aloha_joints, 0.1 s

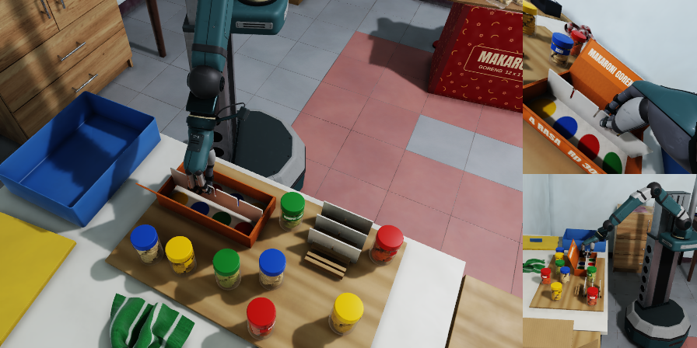R joints 98 45 90 2 14, -8 -677 857, 12 -13 -98, -31 -95 8, 0, tips 15 40 125, 21 56 125, 4 54 126. Torso joints 578. Base. Camera 150 -1235 1632, -4 61 -79, 100 6 0
[1.704, 0.785, 1.574, 0.038, 0.236, 0.00, 0.015, 0.040, 0.125, 0.021, 0.056, 0.125, 0.004, 0.054, 0.126, 0.578, 0.000, 0.000, 0.000]

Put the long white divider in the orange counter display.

[1.704, 0.804, 1.569, 0.027, 0.235, 0.00, 0.015, 0.046, 0.123, 0.021, 0.053, 0.124, 0.004, 0.052, 0.125, 0.578, 0.000, 0.000, 0.000]
